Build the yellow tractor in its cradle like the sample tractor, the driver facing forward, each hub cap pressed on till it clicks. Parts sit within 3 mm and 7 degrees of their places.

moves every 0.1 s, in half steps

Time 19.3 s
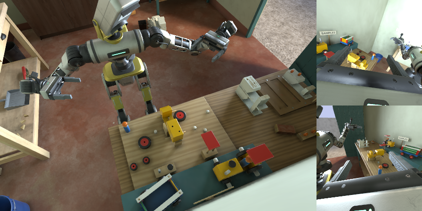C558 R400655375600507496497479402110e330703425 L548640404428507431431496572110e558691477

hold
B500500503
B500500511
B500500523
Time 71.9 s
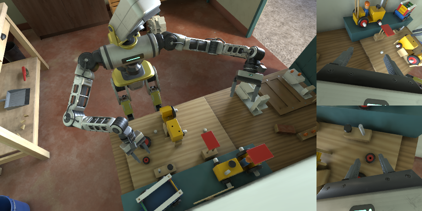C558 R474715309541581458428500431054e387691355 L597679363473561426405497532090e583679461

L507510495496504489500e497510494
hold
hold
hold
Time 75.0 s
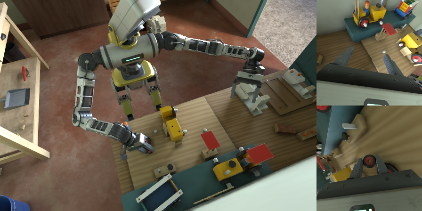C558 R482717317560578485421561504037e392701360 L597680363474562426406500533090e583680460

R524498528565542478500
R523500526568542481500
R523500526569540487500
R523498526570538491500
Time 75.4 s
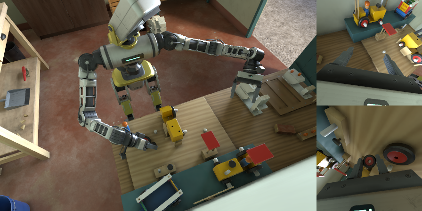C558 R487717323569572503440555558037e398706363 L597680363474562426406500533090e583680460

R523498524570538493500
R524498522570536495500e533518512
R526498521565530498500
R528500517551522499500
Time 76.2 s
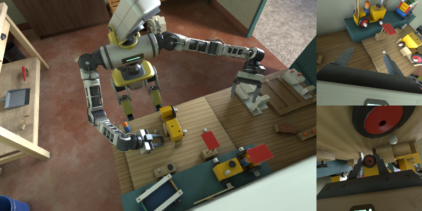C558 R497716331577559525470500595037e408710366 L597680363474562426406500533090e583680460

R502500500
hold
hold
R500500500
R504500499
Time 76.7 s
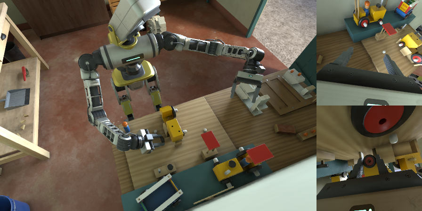C558 R498716330577559524470500595037e409710366 L597680363474562426406500533090e583680460

R506498499498500502500
R508498500
R511500502
R511500502
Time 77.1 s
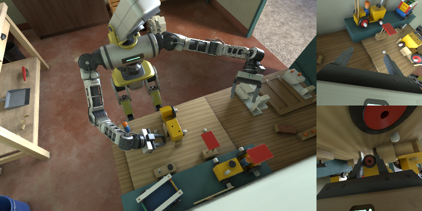C558 R500716331577560524470500595037e410709365 L597680363474562426406500533090e583680460

R511500502
R511500504
R509500504
R509500502
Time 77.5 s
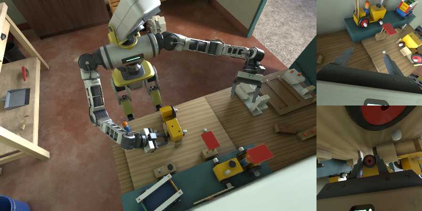C558 R502716331577559524470500595037e411709365 L597680363474562426406500533090e583680460

R511500502
R511500504
R509500504
hold
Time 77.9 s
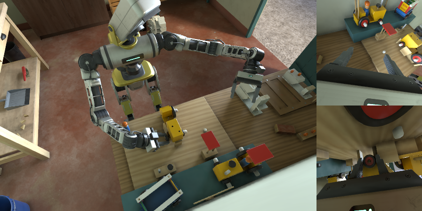C558 R504716332577560524470500595037e413709365 L597680363474562426406500533090e583680460

hold
hold
R500500500500500500510
R500500500500500500507
hold
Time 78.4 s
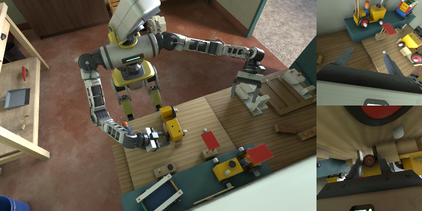C558 R504716332577560524470500595044e413709365 L597680363474562426406500533090e583680460

hold
R496498499
R487496496
R478486492494496499500
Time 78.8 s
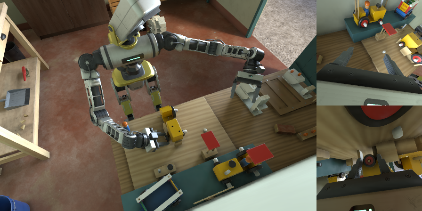C558 R503716332577560524470500595044e412709365 L597680363474562426406500533090e583680460

R471470489481490497500
R476450490465482496500
R489430498450472495500
R513422506438464495497e513464471
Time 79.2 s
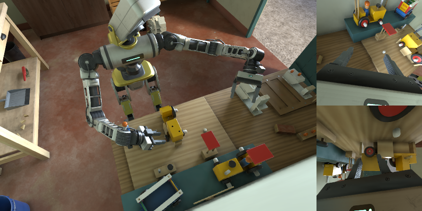C558 R498705330575563519458525587044e408704361 L597680363474562426406500533090e583680460

R541424515430460497500
R563434523429456499500
R578448526427454502500
R587464528429454503495
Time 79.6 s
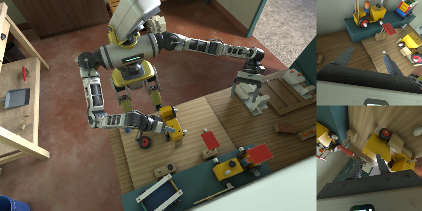C558 R511691334571570507435562544041e418694354 L597680363474562426406500533090e583680460

R591478532430452505500
R594492533430450507497
R595506531433450511500
R593522529433450513500
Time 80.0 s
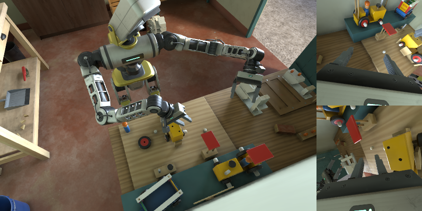C558 R532689341566575495426564482033e433683353 L597680363474562426406500533090e583680460

R588536526434450515500
R579552522436448518500
R570568517437448522500
R555578510443452521500
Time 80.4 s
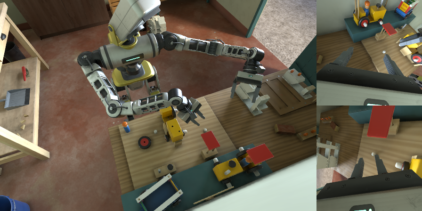C558 R549699346559578481437531429033e447676358 L597680363474562426406500533090e583680460

R540578505453458519500
R524566499466468515500
R514548499479480510500
R506528499489490506500
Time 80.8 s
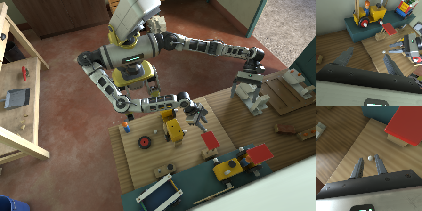C558 R556713347556579474456502410033e453676363 L597680363474562426406500533090e583680460

R502512500
hold
hold
hold
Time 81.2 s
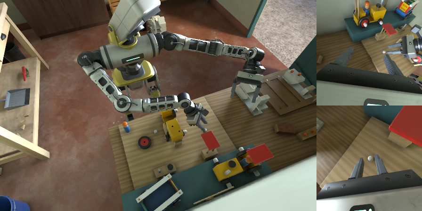C558 R556715347555579473457500410033e454676363 L597680363474562426406500533090e583680460

R504510497
R506520497
R509532496500500498500
R513538493
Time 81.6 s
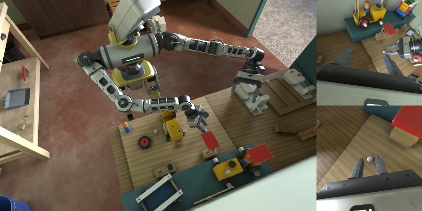C558 R558720346556579473457500410033e455678365 L597680363474562426406500533090e583680460

R511536494
R507528497
R506514499
R502506500
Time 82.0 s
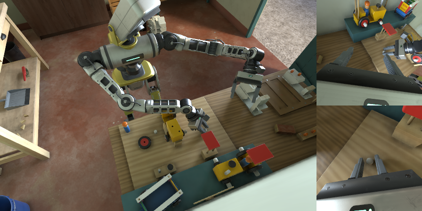C558 R559725345556578473457500410033e457680368 L597680363474562426406500533090e583680460

hold
hold
hold
R500500500500500500476
hold
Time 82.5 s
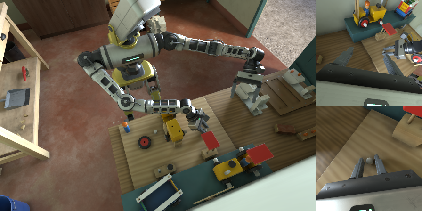C558 R559725345556578473457500410018e457680368 L597680363474562426406500533090e583680460

hold
hold
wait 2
R498490500502502500500
R492476501506504497500
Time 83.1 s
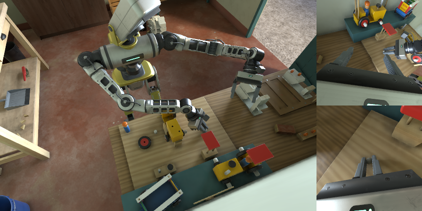C558 R559724345556579473456501410017e457680367 L597680363474562426406500533090e583680460

R484456501513512493500
R476440501524522489500
R465426498538532485500e464502470
R452418495547540481500
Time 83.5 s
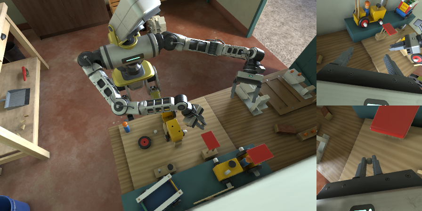C558 R552710345559578480441525423017e450679361 L597680363474562426406500533090e583680460

R439422489554546482500
R430428483557548481500
R421440478560548483500
R414450477561548487500
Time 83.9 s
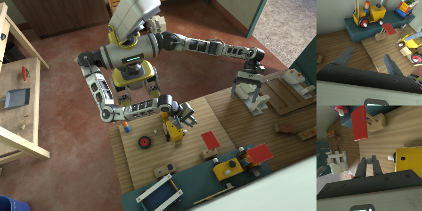C558 R536695341565576491426559467017e437682355 L597680363474562426406500533090e583680460

R410458474561546489500
R405468473563546490500
R403482471564546492500
R403496471564544494500
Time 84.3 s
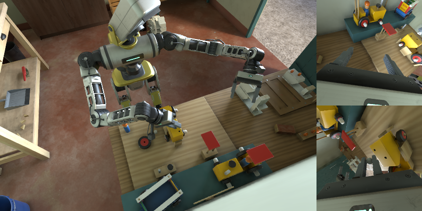C558 R515688335569572502430567524017e422688352 L597680363474562426406500533090e583680460

R407514471566544496500
R414534474567544500500e443546519
R427556479567542502500e452550527
R444572484565540502500e461550532
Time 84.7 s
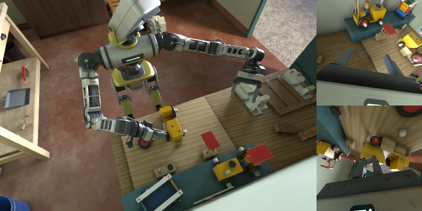C558 R497697330573567514447542573017e409698356 L597680363474562426406500533090e583680460

R468584490564538504500e476546535
R489586498558534507500e492540532
R505572503546528508500e505530526
R513552506533520504500
